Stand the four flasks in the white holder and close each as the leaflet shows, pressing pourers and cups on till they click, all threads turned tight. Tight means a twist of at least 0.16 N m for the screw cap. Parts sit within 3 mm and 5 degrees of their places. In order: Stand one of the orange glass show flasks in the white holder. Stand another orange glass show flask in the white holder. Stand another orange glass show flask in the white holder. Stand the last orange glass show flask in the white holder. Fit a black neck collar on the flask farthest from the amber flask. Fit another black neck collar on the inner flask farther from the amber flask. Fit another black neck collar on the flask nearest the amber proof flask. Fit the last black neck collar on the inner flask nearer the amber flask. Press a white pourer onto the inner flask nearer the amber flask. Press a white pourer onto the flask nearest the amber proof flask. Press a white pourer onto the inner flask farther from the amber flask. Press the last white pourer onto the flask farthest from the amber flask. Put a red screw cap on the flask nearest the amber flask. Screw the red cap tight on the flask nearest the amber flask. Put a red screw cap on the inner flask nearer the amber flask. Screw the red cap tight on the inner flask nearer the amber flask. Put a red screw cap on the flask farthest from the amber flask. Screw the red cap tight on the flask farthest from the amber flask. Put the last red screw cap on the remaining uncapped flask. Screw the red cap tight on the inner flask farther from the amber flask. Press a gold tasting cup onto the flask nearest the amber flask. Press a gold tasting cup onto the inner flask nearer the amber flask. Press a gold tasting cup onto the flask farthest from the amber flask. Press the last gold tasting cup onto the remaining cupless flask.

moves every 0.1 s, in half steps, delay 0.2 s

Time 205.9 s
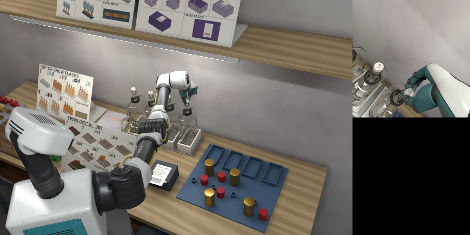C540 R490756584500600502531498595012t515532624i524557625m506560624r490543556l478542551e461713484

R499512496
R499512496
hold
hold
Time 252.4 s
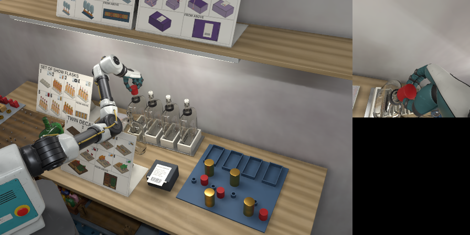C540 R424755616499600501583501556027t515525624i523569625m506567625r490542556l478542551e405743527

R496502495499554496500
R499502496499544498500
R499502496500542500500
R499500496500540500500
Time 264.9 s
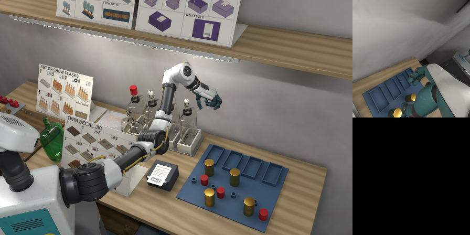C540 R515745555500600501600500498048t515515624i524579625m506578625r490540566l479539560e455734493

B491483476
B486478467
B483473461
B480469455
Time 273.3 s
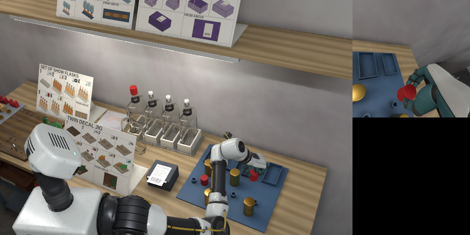C540 R556784493500600500596500528027t515525624i524567625m506568625r491540559l479540553e504766415

R439416569
R436416565500496500500
R436418561501494498500r500501499l500501499
R436418558501494498500
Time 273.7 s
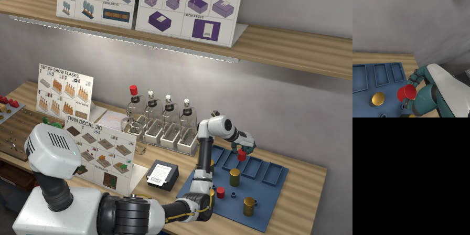C540 R544767508499600500596501529027t515525624i524567625m506568625r490541557l479540552e493762438

R438422553500494500500
R451438539t503527491r500502499
R467458525500496500500
R482478511
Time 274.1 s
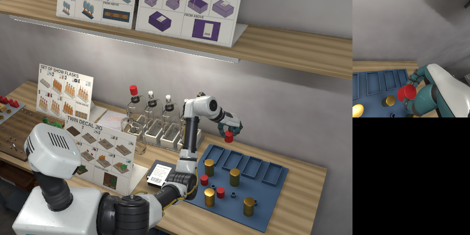C540 R532752520500600500595500532027t515525624i524567625m506568625r490541556l478541551e481753455

R490484506
hold
hold
hold
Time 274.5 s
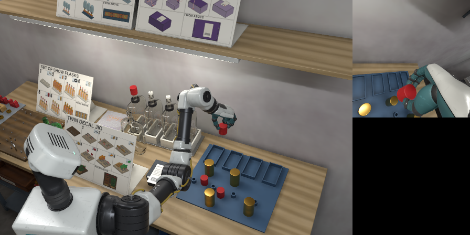C540 R528746523500600500594500534027t515525624i524567625m506568625r490543556l478541551e478748459

hold
hold
R497496496
hold
R497496496
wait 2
B501501503
B504505511
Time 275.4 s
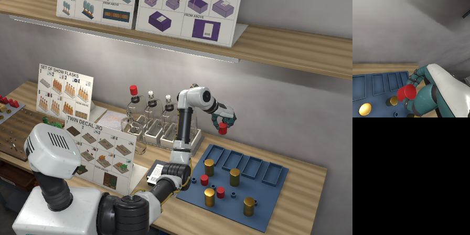C540 R528746523500600500594500534027t515525624i524567625m506568625r490543556l478541551e478748459

B509511524
B514517536
B518522547
B521526557
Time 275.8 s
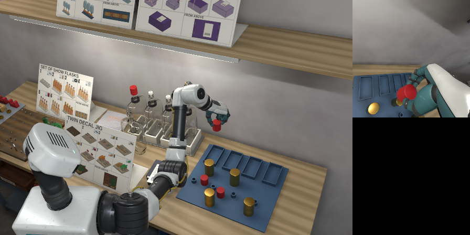C540 R519746531499600500592501539027t515525624i524567625m506568625r490543556l478541551e473748464

B523530566
B525533571
B527535575
B527536577
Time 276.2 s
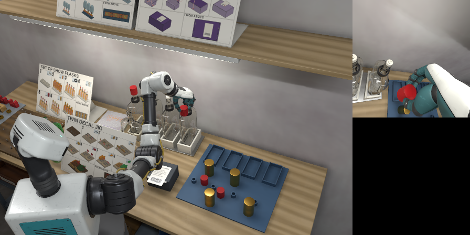C540 R481746561500600500584501554027t515525624i524567625m506568625r490543556l478541551e451748484

B527536577
B526534573
B525532569
B522529563
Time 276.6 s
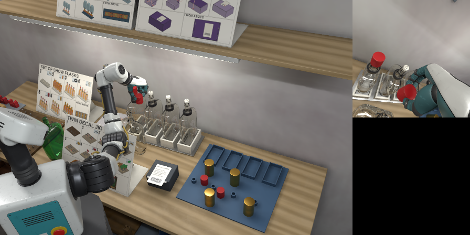C540 R427746588500600500569500572027t515525624i524567625m506568625r490543556l478541551e415748506

B519525553
B515520542
B511514531
B507508519
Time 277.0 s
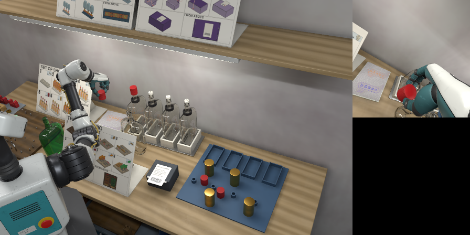C540 R382746599500600500556500583027t515525624i524567625m506568625r490543556l478541551e383748517

hold
hold
Rt504527491i497486496
hold
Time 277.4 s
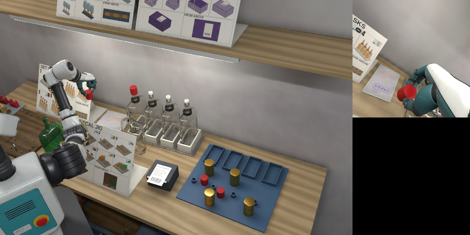C540 R370746600500600500552500586027t515525624i524567625m506568625r490543556l478541551e372748519

hold
hold
hold
hold
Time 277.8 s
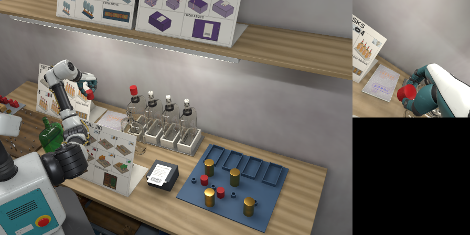C540 R370746600500600500552500586028t516525624i523568625m506568625r490543556l478541551e372748519

hold
R500496496
hold
R504494499500498500500
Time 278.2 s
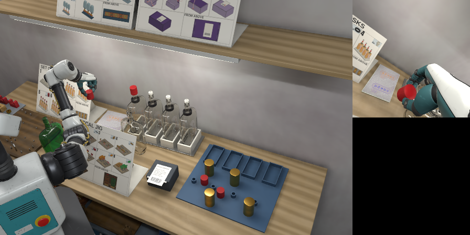C540 R370746600500600500552500586028t516525624i523568625m506568625r490543556l478541551e372748519

R522490506500492500500
R547482516500484500500t501527491i499486496
R577476525502474499500
R594470531502468499500
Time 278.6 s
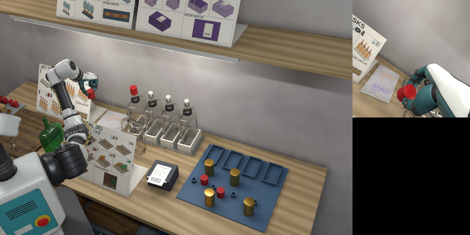C540 R373745601500600500549501587028t516525624i523568625m506568625r490543556l478541551e373748520

R608468534500464500500
R608468532501464502500
R611470529501464502500
R611472524502462499500
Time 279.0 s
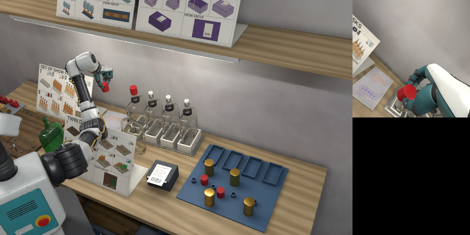C540 R395740609500600499525501597028t515525624i524567625m506568625r490543556l478541551e395742525

R613478517502462499500
R615486508500462500500
R618496494501464502500
R615504482503466501500
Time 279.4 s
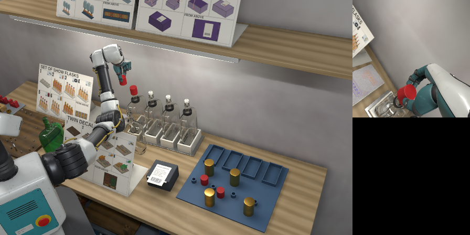C540 R415737614500600499502501600028t515525624i524567625m506568625r490543556l478541551e409735525

R611512471503468501500
R594514467502472499500
R569512468502480499500
R542508477500488500500
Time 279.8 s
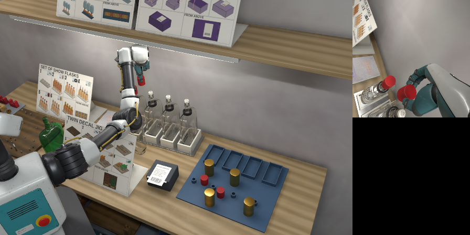C540 R438739611500600499479500598028t515525624i524567625m506568625r490543556l478541551e428729520

R520502486500494500500
R508500493
R502498495
hold
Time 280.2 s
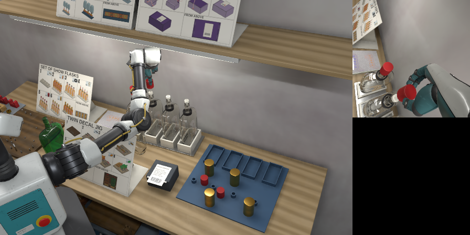C540 R446740607500600500471500596028t515525624i524567625m506568625r490543556l478541551e438727515

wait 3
R498498494
R495498493
hold
hold
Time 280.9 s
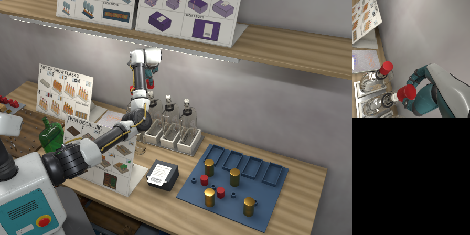C540 R447741607500600500471500596028t515525624i524567625m506568625r490543556l478541551e439727514

hold
R496510489
R493526483
R494536485
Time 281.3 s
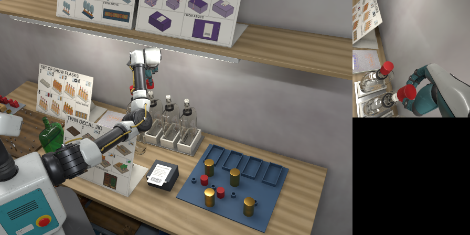C540 R446741607500600500471500596028t515525624i524567625m506568625r490543556l478541551e441727513

R496536491
R498534494501498502500
R499530496
R499524496
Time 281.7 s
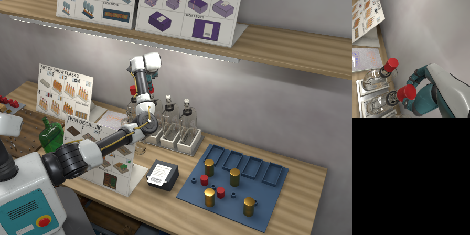C540 R446749605500600500471500596028t515525624i524567625m506568625r490543556l478541551e447728507

R499518496
R499508496
R498504494
hold
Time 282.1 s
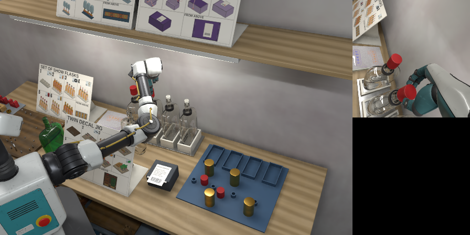C540 R445753605500600500470500595028t515525624i524567625m506568625r490543556l478541551e448728506

hold
hold
R499504496498532501500
R499504496498564501500
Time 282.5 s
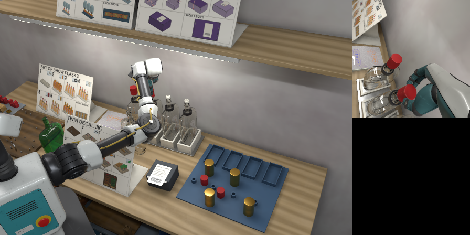C540 R445753605500600501470499595027t515525624i524567625m506568625r490543556l478541551e449728505

R499504496499584498500
R499504496500596500500
R497504499500604500500
R497504499498606501500
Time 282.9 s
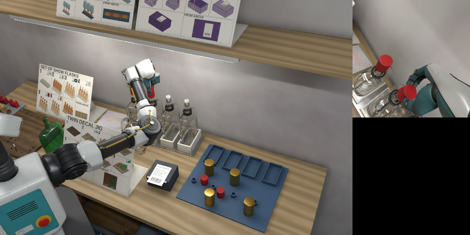C540 R446753605500600500512500599027t514525624i524567625m506568625r490543556l478541551e450729504

R495506498498608501500
R497506497497608499500
R494504496497604499500
R494504496497586499500
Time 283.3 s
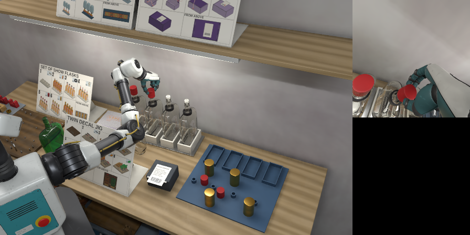C540 R446754605499600501575500566027t514525624i524567625m506568625r490543556l478541551e430742514

R494504496497570499500
R498504494497558499500
R498504494497554499500
R496504495497536499500
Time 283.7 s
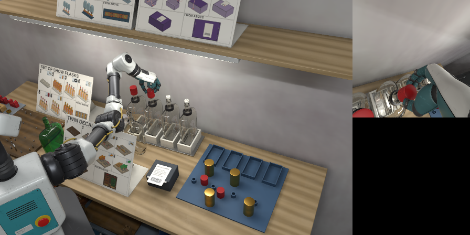C540 R446754606499600501599501511027t514525624i524567625m506568625r490543556l478541551e406732527

hold
hold
hold
R498500494t502515496i499493498m500492497
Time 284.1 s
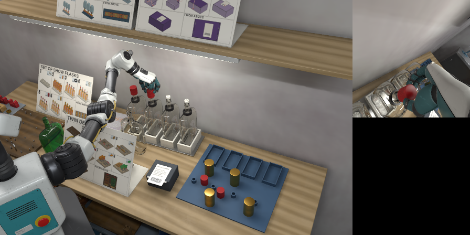C540 R446754606500600500600500495027t514525624i524567625m506568625r490543556l478541551e402724530

R496498495t500501500i500499500m500499500
R496498495t500498500i500502500m500502500
R497498493500498500500t500497500i500504500m500504500
R497498493500480500500t501494500i500508500m500507500r500499502l500499501
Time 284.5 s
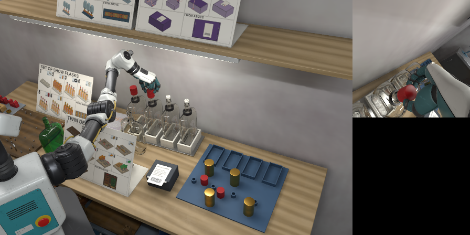C540 R446754606500600500600500495031t513523624i524568625m506569625r490543556l478541551e402724530

R498496494500460500500t501494500i500508500m500507500r500498504l500499503
R500494494500450500500t501497500i500505500m500504500r500499503l501498504
R500494494500446500500i500501500m500501500r500499506l501499505
R500496496501432502500l500499503
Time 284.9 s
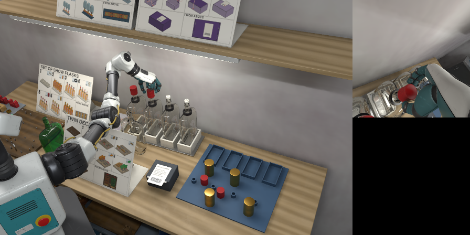C540 R445754606500600500599500513043t514517624i524576625m506576625r490541559l478540553e405731527

R499496496501414502500
R500494496500398500500r500500502l500500502
R500494496500394500500r500500502
R499494496501394502500
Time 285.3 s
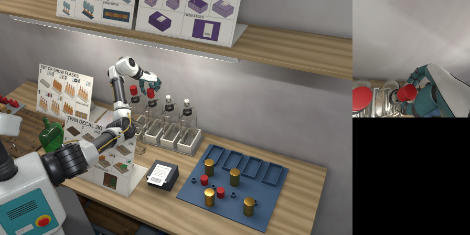C540 R446754605500600500580500560043t514517624i524576625m506576625r490541563l478539557e420742519

R497494497501394502500r500500502l500500502
R497492497501400504500
R497492499501410504500
R500494500501420504500
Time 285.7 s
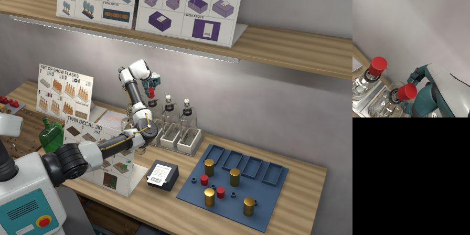C540 R446754605502600499518501598043t514517624i524576625m506576625r490541566l478539559e445735506

R500494500501444504500
R497496499503474501500
hold
R500496496500500500500
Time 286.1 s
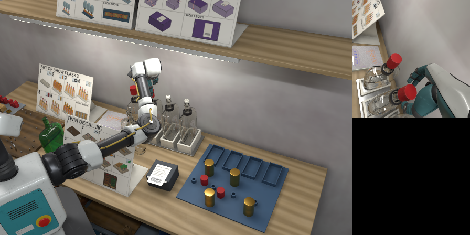C540 R445754605500600500471500596043t514517624i524576625m506576625r490541566l478539560e449728506

hold
hold
hold
hold
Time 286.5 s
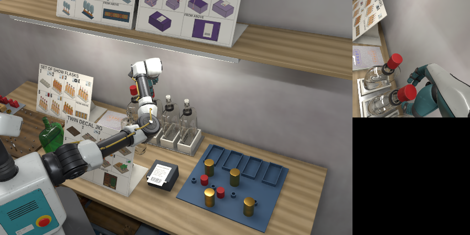C540 R445754605500600500470500595043t514517624i524576625m506576625r490541566l478539560e448728506

Rt501502500i500498500m500498500
Rt501505500i500496500m500495500
Ri500496500
Rt500504500i500496500m500495500
Rt500503500i500496500m500495500
Rt500503500i500496500
Rt500504500i500496500m501500500
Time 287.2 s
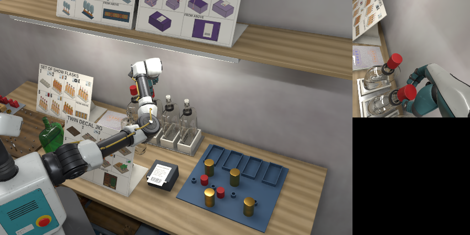C540 R445754605500600500470500595033t515522624i524571625m506570625r490541566l478539560e448728506

Rt500501500i499500500m500499500
Rt501512498i499495499m500494498r500500498l501500498
Rt501520494i499491497m499489496r500500497
Rt501519495l501500497
Rt501519495i499490498m500489497r500500497
Rm500489497r500500497l501500497
R499498496
R499502496t502519495r500500497l500500498
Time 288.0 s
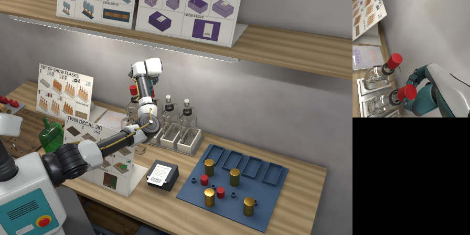C540 R445754605500600500470500595028t515525624i524568625m506568625r490541563l479539557e448728506

R500502494500522500500l500500498
R500502494500554500500t502522494i498490497m500489496r499500497l500500498
R499502496500576500500t503525492i498488496m500487495l500501498
R497504497500590500500t503528491i498487496m499486495r500501498
